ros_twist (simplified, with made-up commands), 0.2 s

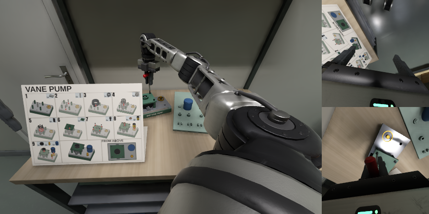R 526 -513 166, 4 1 -100, -99 -13 -4, 17. L 402 39 288, 0 0 -100, 0 100 0, 110. Base. Head -52 36. Camera 94 -69 437, 50 -64 -59, -79 -62 0

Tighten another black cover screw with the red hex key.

right_twist: {linear: {x: -0.001, y: -0.002, z: 0.000}, angular: {x: 0.00, y: 0.00, z: 0.04}}
right_gripper: {position: 0.000}
left_twist: {linear: {x: 0.000, y: 0.000, z: 0.000}, angular: {x: 0.00, y: 0.00, z: 0.00}}
left_gripper: {position: 0.110}
cmd_vel: {linear: {x: 0.000, y: 0.000}, angular: {z: 0.00}}
head: {pan: 0.00, tilt: 0.00}
